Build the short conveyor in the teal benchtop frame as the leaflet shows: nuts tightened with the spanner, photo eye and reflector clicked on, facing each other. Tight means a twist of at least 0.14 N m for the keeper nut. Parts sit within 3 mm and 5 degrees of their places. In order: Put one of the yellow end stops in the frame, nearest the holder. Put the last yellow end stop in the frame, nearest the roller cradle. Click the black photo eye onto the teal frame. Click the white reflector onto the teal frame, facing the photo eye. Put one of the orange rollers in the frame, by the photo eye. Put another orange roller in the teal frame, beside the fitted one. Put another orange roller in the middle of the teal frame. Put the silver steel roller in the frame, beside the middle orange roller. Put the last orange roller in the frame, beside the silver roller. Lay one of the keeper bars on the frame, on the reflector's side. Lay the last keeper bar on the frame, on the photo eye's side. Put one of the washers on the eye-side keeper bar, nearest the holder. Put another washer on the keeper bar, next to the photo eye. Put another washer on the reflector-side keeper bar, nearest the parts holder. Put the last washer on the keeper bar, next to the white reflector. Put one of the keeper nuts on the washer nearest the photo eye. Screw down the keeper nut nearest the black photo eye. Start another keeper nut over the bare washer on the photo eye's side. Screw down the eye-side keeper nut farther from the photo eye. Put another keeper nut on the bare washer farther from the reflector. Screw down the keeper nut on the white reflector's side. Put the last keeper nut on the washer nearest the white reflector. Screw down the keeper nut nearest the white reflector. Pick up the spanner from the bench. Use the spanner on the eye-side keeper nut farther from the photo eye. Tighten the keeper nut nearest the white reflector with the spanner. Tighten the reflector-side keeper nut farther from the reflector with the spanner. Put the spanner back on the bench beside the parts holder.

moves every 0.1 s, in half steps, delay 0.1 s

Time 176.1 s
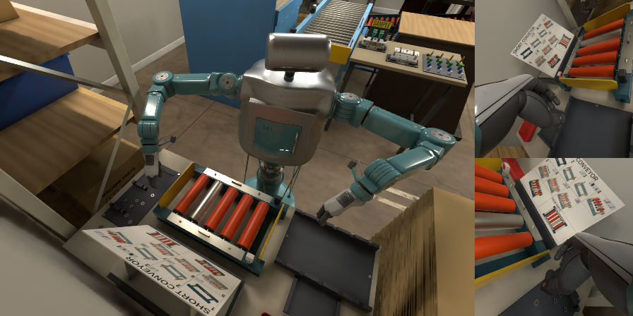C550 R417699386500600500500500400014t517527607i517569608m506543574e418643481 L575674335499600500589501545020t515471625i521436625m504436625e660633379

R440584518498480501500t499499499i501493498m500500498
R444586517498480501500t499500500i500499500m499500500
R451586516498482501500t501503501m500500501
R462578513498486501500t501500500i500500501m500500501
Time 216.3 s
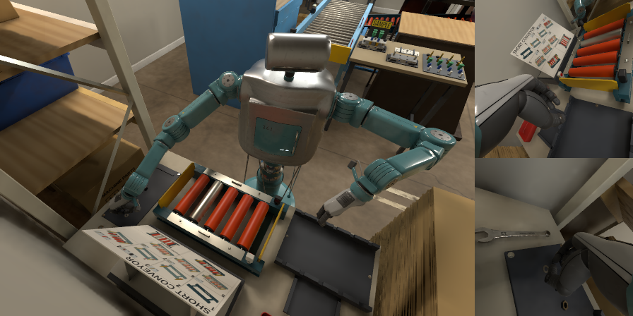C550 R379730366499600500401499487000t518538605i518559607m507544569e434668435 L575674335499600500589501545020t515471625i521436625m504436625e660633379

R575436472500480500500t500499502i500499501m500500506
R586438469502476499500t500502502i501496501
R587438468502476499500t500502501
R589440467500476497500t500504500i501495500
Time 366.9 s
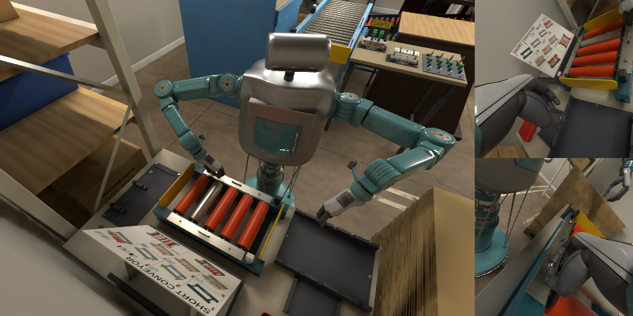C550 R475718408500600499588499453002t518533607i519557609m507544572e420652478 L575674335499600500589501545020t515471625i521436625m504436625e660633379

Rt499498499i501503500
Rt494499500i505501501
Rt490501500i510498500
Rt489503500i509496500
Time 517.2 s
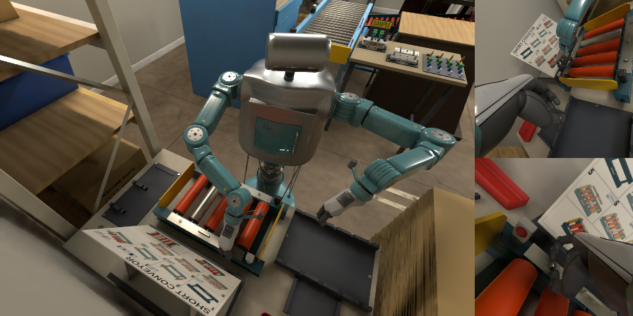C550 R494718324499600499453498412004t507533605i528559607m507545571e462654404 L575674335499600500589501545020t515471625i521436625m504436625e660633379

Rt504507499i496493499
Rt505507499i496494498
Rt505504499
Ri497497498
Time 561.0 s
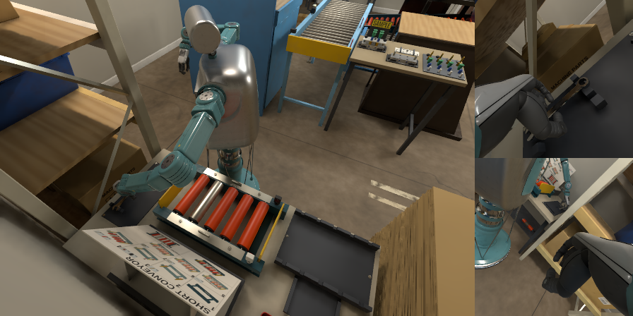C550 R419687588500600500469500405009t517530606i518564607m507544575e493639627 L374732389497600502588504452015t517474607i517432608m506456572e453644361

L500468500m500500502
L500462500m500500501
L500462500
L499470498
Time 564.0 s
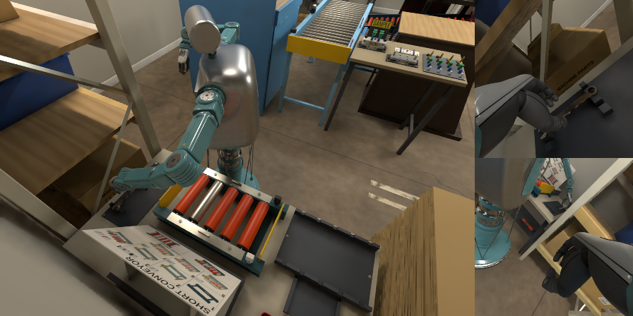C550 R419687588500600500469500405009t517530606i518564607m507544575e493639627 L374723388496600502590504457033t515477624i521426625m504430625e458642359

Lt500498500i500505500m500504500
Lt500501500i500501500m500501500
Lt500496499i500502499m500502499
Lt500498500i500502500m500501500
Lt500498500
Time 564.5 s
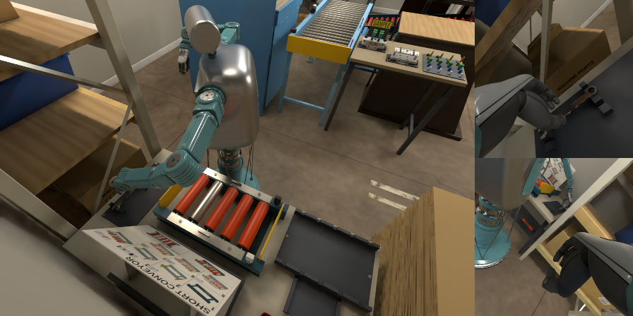C550 R419687588500600500469500405009t517530606i518564607m507544575e493639627 L374723388496600502590504457024t515474624i521433625m504435625e458642359

Lt500496499i500503499m500501500
Lt499500500i500501500m500500501
Li500499500
Lt500501501
Li500499500
L500502500m500500499
L499514498
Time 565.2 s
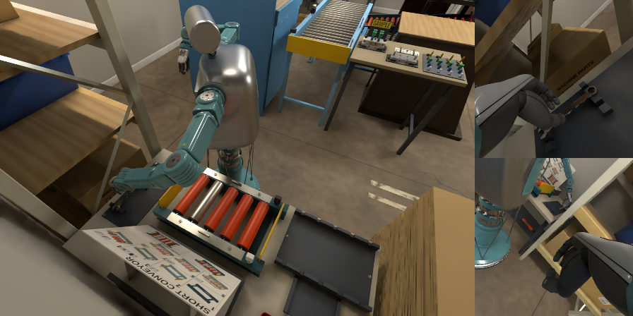C550 R419687588500600500469500405009t517530606i518564607m507544575e493639627 L374723388496600502590504457021t515471624i521435625m504435626e458642359

L499526498
L499528498
L498522501
L500514500
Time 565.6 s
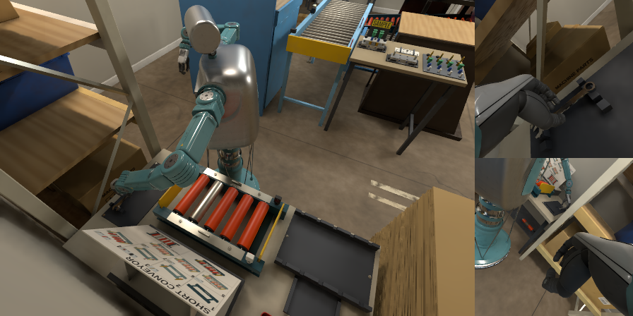C550 R419687588500600500469500405009t517530606i518564607m507544575e493639627 L374727388497600502590504457021t515471625i521435625m504435625e456643360

L500504500501500502500
L500500500
hold
hold
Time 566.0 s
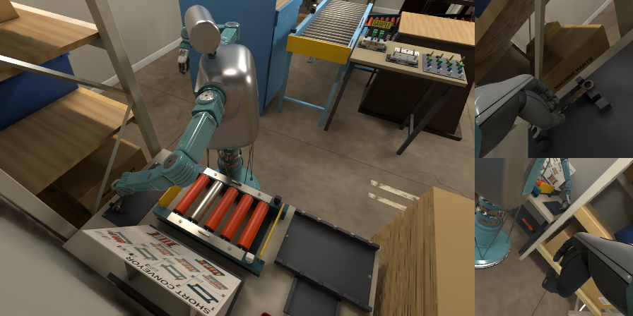C550 R419687588500600500469500405009t517530606i518564607m507544575e493639627 L374729388496600502590505457021t515471625i521435625m504435625e455643360

Lt500497500i500502500m500502500
Lt500494500i500504500m500504500
Lm500504500
Lt500495500i500504500m500504500
Lt500495499i500504500m500504500
Lt500500499i500504500m500499500
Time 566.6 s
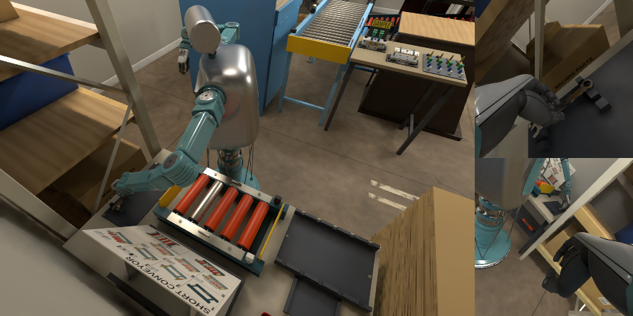C550 R419687588500600500469500405009t517530606i518564607m507544575e493639627 L374729388496600502590505457012t515466625i521439625m504439625e455643360

Lt500497499i500501500m500501500
Lt500493498i500502499m500502499
Lt501488497i499504498m500504499
Lt501488497i499506498
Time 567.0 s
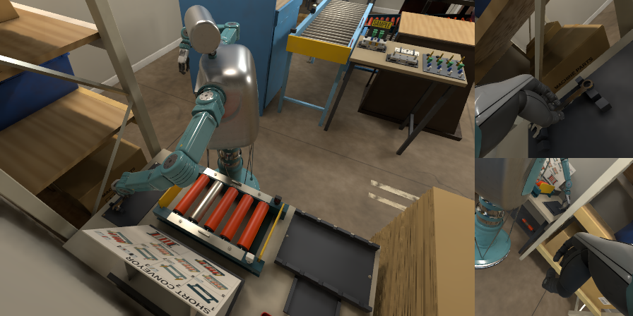C550 R419687588500600500469500405009t517530606i518564607m507544575e493639627 L374729388496600502590505457010t515465624i521440625m504439625e455643360

Lm500504498
Lt501490497
hold
hold
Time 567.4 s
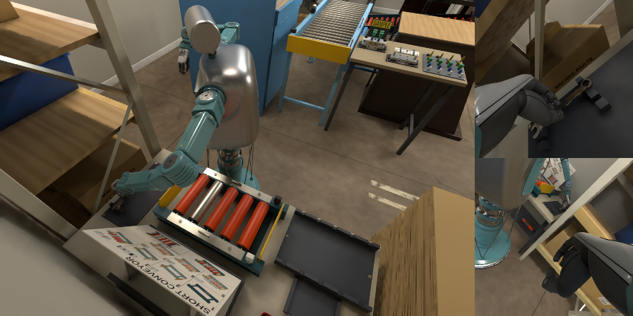C550 R419687588500600500469500405009t517530606i518564607m507544575e493639627 L374729388496600502590505457009t515464624i521440625m504440625e455643360

L500482500
L504464499500502500500
L519456495500508500500
L537458491500518500500
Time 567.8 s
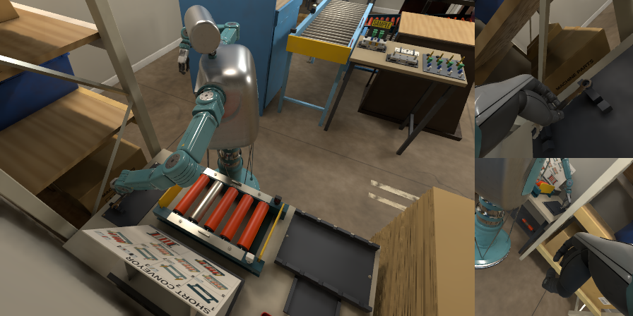C550 R419687588500600500469500405009t517530606i518564607m507544575e493639627 L374724388496600502589505455009t515464624i521440625m504440625e457642359

L553456486500528500500
L563452483500536500500
L569450483500538500500
L570450482500538500500
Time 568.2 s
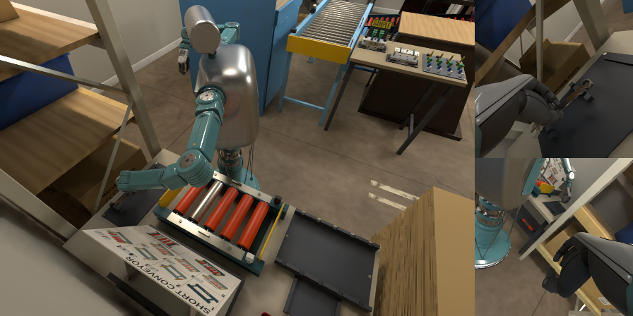C550 R419687588500600500469500405009t517530606i518564607m507544575e493639627 L386714384496600502578504438009t515464624i521440625m504440625e468639357

L573450482502540499500
Re501500502 L572450481502540499500e554500503
L570452482502538499500
L572456481499538498500
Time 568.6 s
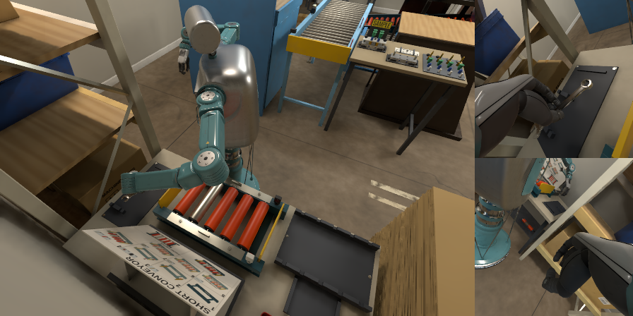C550 R419687588500600500468500405009t517530606i518564607m507544575e493639627 L401704381496600503558505418009t515464624i521440625m504440625e481637357

L576464480499538498500
L580474479502538499500
L585488478502538499500
L586496477499538498500t500491497
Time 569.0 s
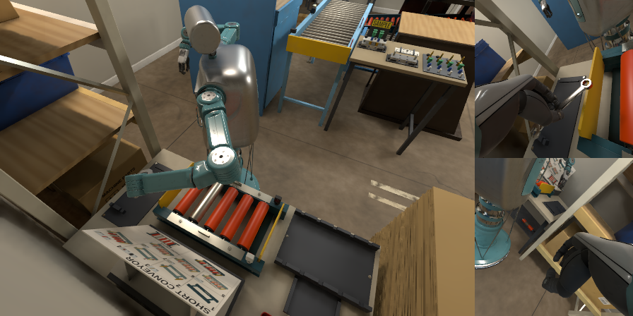C550 R419687588500600500468500405009t517530606i518564607m507544575e493639627 L417697376497600504533505406009t515464624i521440625m504440625e491637359

L586502477499540498500e540504511
L585506475500540497500
L584510476500538497500
L585512478499538498500
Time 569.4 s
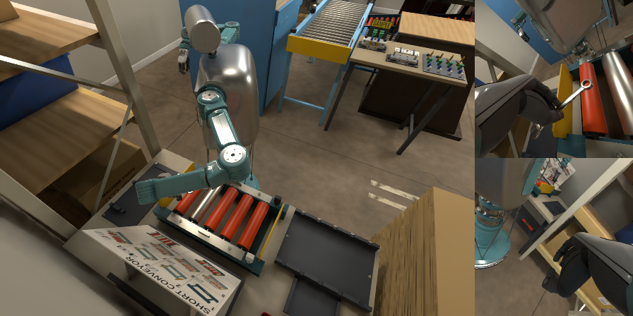C550 R419687588500600500469500405009t517530606i518564607m507544575e493638627 L435697371499600505506505400009t515464624i521440625m504440625e499637361

L585512478499538498500
L586514477499538498500
L584516476499538498500
L583518479500538497500e531498516
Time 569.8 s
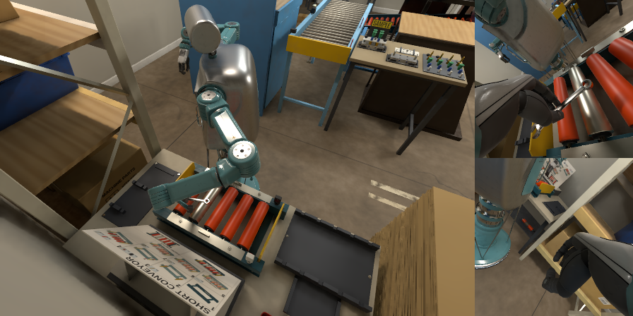C550 R419687588500600500469500405009t517530606i518564607m507544575e493638627 L453700367500600504478504403009t515464624i521440625m504440625e506636364

L579518480502536499500e528492516
L569520480500532500500e520476512
L550526485499522498500e507478505
L532532492499514498500
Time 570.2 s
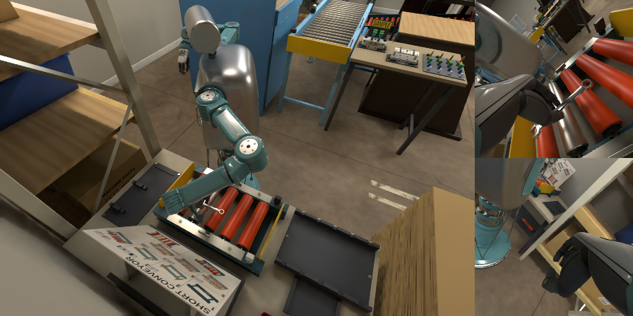C550 R419687588500600500468500405009t517530606i518564607m507544575e493639627 L469704363501600505455505411009t515464624i521440625m504440625e512633367

L515530496
L504524499
L499520498
L498516501
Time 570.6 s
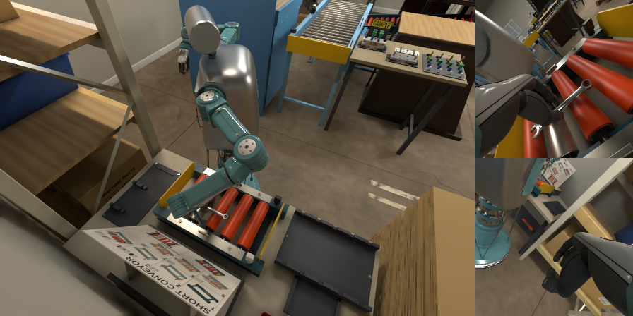C550 R419687588500600500469500405009t517530606i518564607m507544575e493639627 L472710362501600505451505413009t515464624i521440625m504440625e512633367

L498510501
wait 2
Lt500495499i500504499m500501500
L500500500t500499500i500501500m500501500
Lt500501500i500499500m500499500
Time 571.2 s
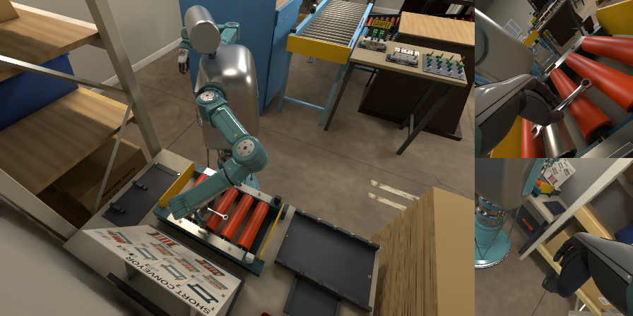C550 R419687588500600500469500405009t517530606i518564607m507544575e493639627 L472712362501600504451505413009t515464624i521440625m504440625e511633367

Lt500502500i500498500m500498500
Lt500502500i500497500m500497500
Lt500503500i500497500m500497500
Lt500504500
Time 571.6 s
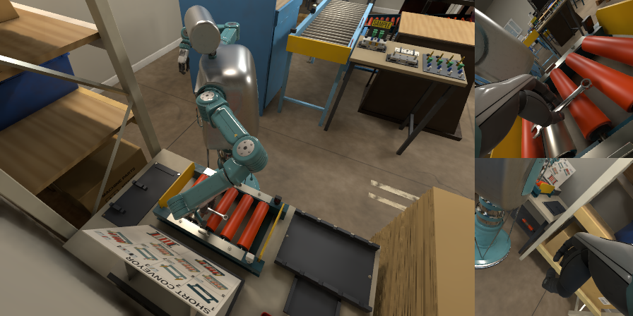C550 R419687588500600500469500405009t517530606i518564607m507544575e493639627 L472712362501600504451504413014t515467625i521438626m504438625e511633367

hold
Li500499500
Lt500501500
L500494500
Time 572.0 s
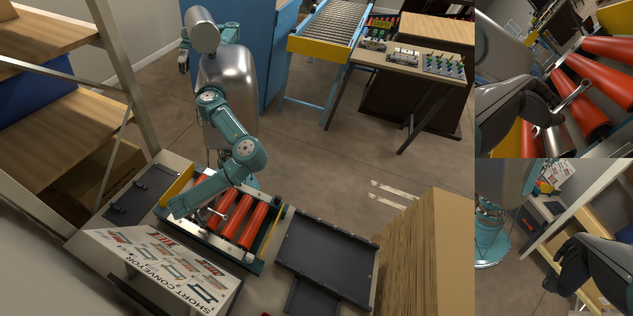C550 R419687588500600500469500405009t517530606i518564607m507544575e493639627 L472712362501600504451504413020t515470625i521435626m504436625e511633367

L500474500t500501500
L500452500
L500438500
L502438499
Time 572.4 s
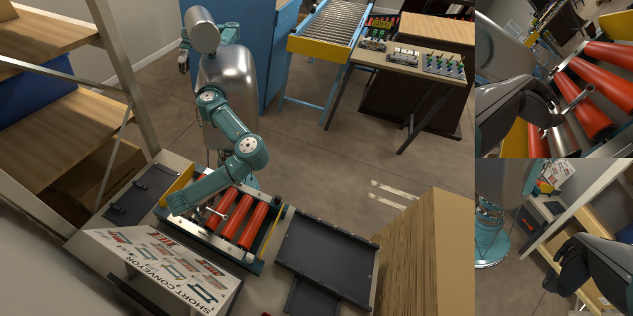C550 R419687588500600500469500405009t517530606i518564607m507544575e493639627 L472705362501600504451504413021t515471625i521435626m504436625e512632368

L500452500e504476505
L500468500e500474503
L500484500
hold
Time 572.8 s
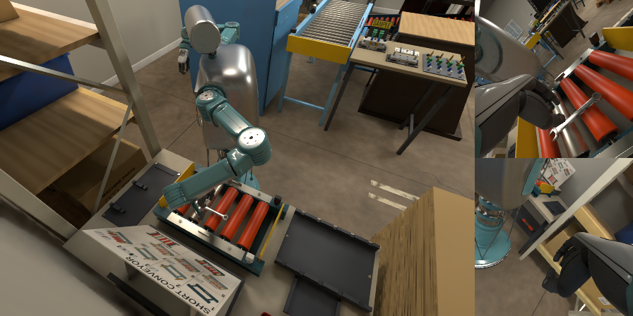C550 R419687588500600500469500405009t517530606i518564607m507544575e493639627 L472696362501600504451504413021t515471625i521435626m504436625e514627369

hold
hold
B499500503
B497498510
B495495520
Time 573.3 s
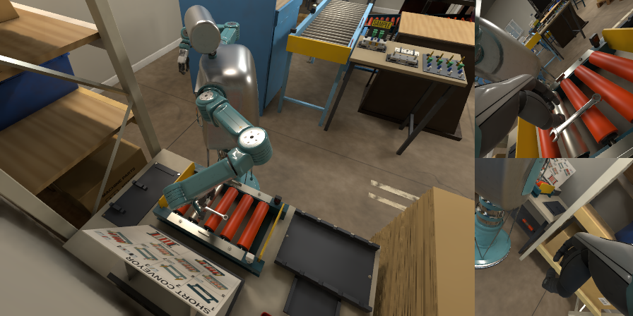C550 R418687588500600500469500405009t517530606i518564607m507544575e492639627 L473696362502600504452505412021t515471625i521435626m504436625e515626369

B493493530
B491491540
B488489549
B486487557
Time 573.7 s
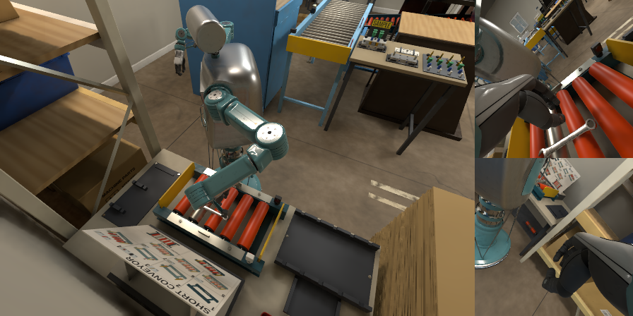C550 R413687583500600500479500402009t517530606i518564607m507544575e484639629 L490696364501600505461505408021t515471625i521435626m504436625e528626375

B485485564
B485484569
B484483574
B483482577
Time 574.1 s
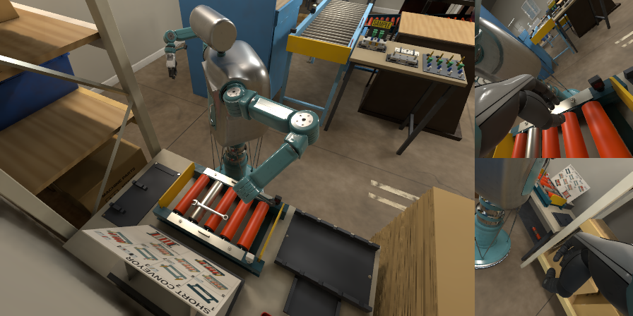C550 R403687573500600500499500400009t517530606i518564607m507544575e464639632 L522696373500600505480504402021t515471625i521435626m504436625e556626391

B482482578
B482482578
B482482577
B483483575
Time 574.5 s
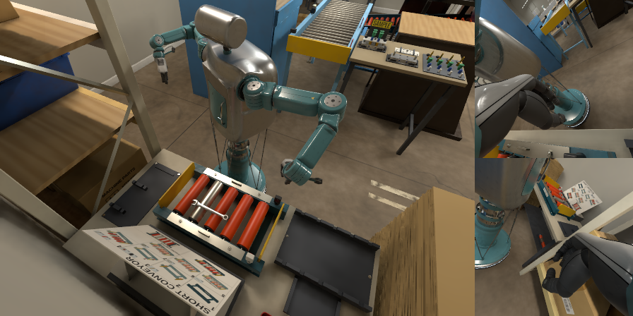C550 R394687558500600500523500403009t517530606i518564607m507544575e439639630 L557696392499600504504504400021t515471625i521435626m504436625e586626417

B484484570
B485485565
B487487558
B489489550
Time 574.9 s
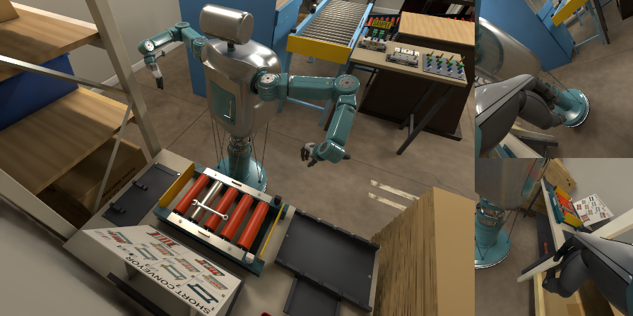C550 R389687543500600500543500410009t517530606i518564607m507544575e418639623 L583696416498600504525504403021t515471625i521435626m504436625e607626447

B490491542
B492493533
B495495522
B497497511
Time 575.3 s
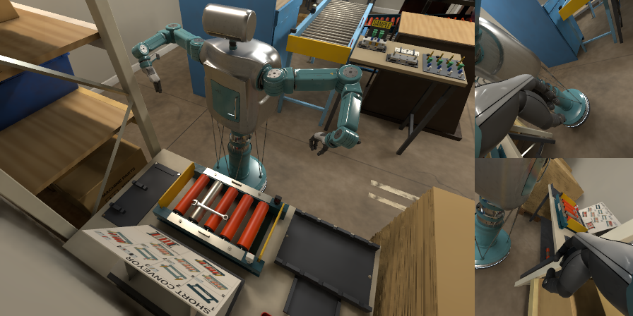C550 R388687535500600500553500415009t517530606i518564607m507544575e405639616 L596696431497600504536504407021t515471625i521435626m504436625e616626467

hold
hold
hold
hold
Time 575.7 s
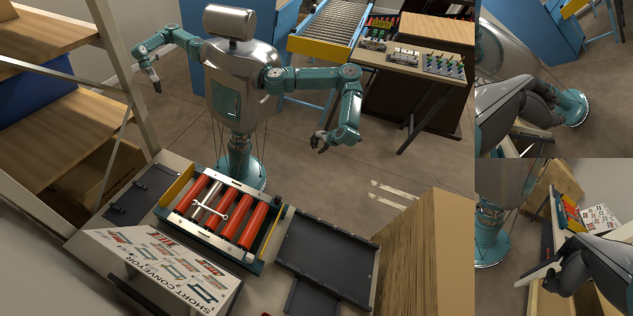C550 R387687534500600500554500416009t517530606i518564607m507544575e404639616 L597696433498600504537504407021t515471625i521435626m504436625e617626470

hold
L477502488500488500500
L452504472500474500500
L428506458500462500500
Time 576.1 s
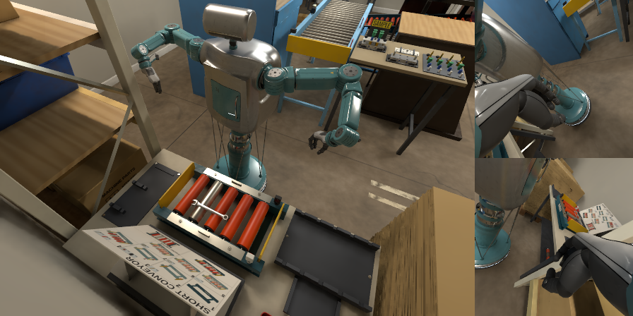C550 R387687534500600500554500416009t517530606i518564607m507544575e404639616 L593696431497600504543504410021t515471625i521435626m504436625e617627470

L414506451500456500500
L406508447500452500500
L405508446500450500500
L405508446498450501500
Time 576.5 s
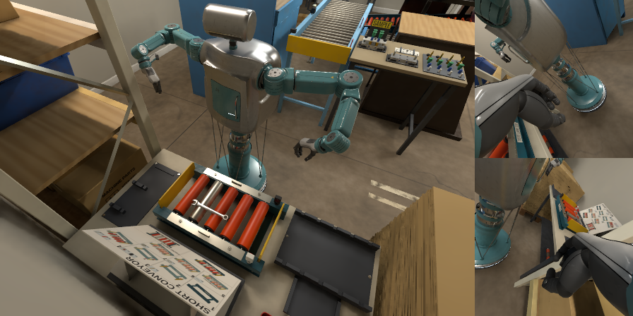C550 R387687534500600500554500416009t517530606i518564607m507544575e404639616 L575698421497600503569504428021t515471625i521435626m504436625e616629461

L406508447498450501500
L406508447498448501500
L405508446498448501500
L405506446498450501500
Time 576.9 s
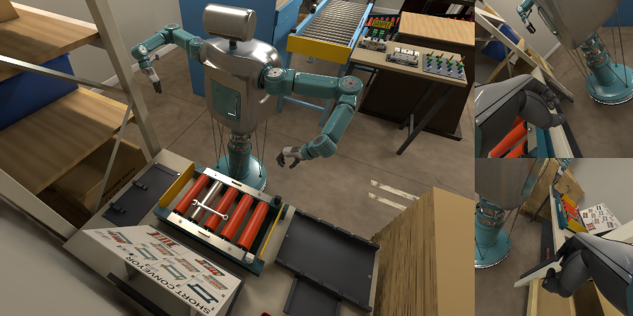C550 R387687534500600500554500416009t517530606i518564607m507544575e404639616 L555699409496600502591504458021t515471625i521435626m504436625e614631453

L405506446498450501500
L403508447498450501500
L405508446498450501500
L405508446500450500500
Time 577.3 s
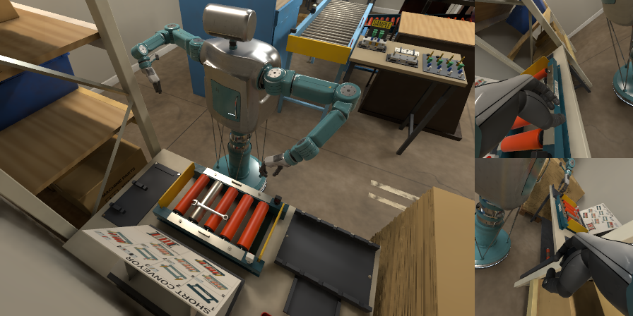C550 R387687534500600500554500416009t517530606i518564607m507544575e404639616 L535701398496600500600504493021t515471625i521435626m504436625e609632443

L405508446500450500500
L405508446498450501500
L405508446497450503500
L405508446497450500500
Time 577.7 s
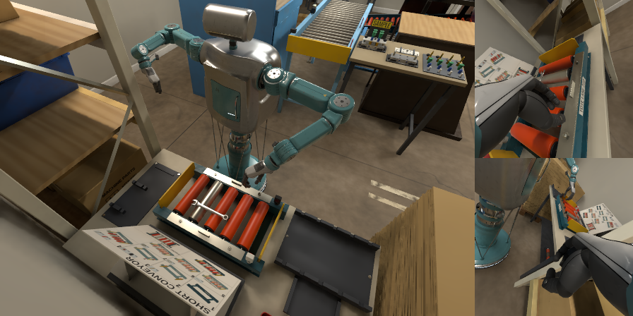C550 R387687534500600500554500416009t517530606i518564607m507544575e404639616 L515703387496600500596503528021t515471625i521435626m504436625e600636430

L404508444497448500500e427526435
L404506444497448500500e416526437
L404504444496450501500
L406508447497450500500
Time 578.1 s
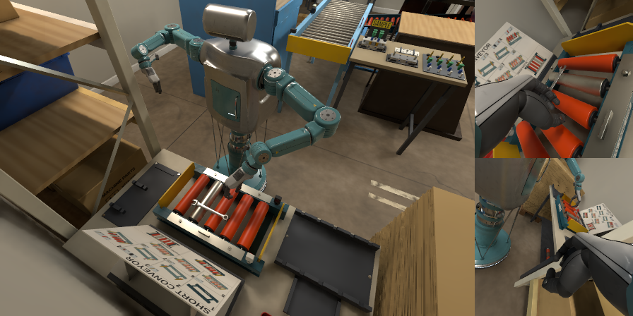C550 R387687534500600500554500416009t517530606i518564607m507544575e404639616 L495704376497600499579503561021t515471625i521435626m504436625e585642417

L410508446497452500500
L421506453497458500500
L436506462497464500500
L455504472497474500500
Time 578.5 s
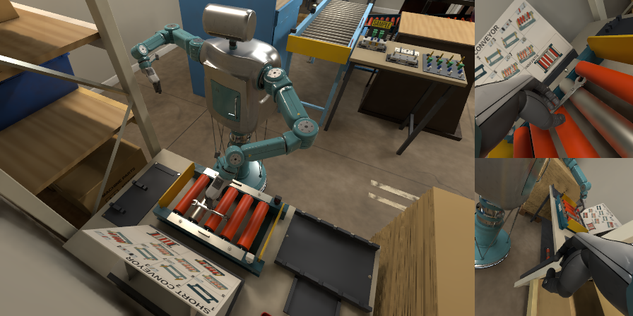C550 R387687534500600500554500416009t517530606i518564607m507544575e404639616 L477706366497600498556503583021t515471625i521435626m504436625e564648408

L472502481497484500500
L488500492
L497500497
hold
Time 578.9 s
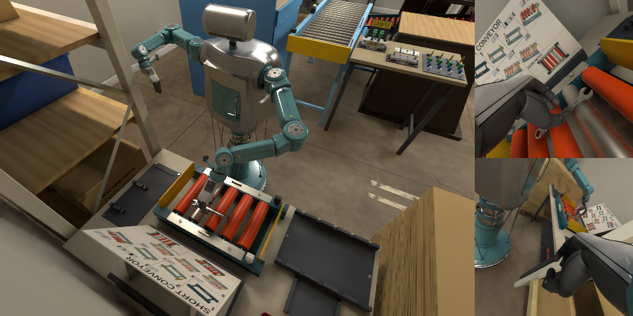C550 R387687534500600500554500416009t517530606i518564607m507544575e404639616 L472706363498600496547504588021t515471625i521435626m504436625e555650406

hold
hold
L500500500
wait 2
L499514498500496500500
L497526497500492500500
L497530497e489506499
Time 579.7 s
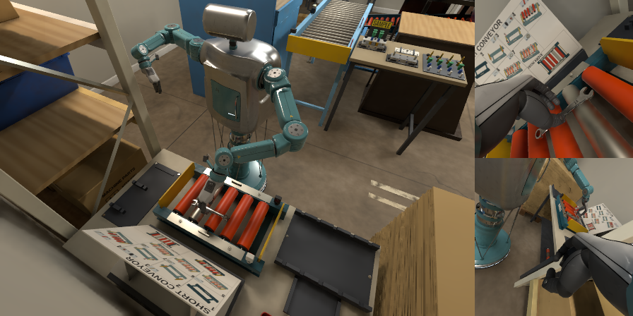C550 R387687534500600500554500416009t517530606i518564607m507544575e404639616 L472707362498600496547505588021t515471625i521435626m504436625e554651406

L500524497
L502514499
hold
hold
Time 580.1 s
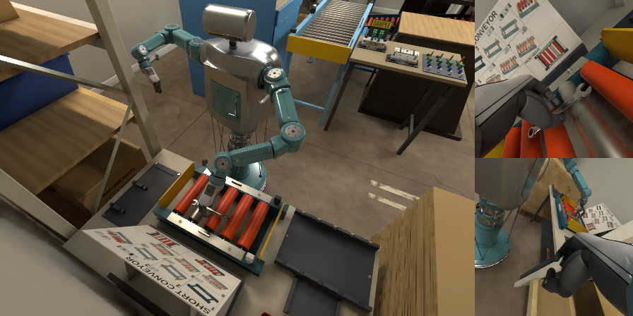C550 R387687534500600500554500416009t517530606i518564607m507544575e404639616 L471712362498600496544504589021t515471625i521435626m504436625e553652406

Lt500496500i500504500m501503500
Lt500494500i500506500m501505500
Lt500494500i500506500m500505500
Lt500494500i500506500m500505500
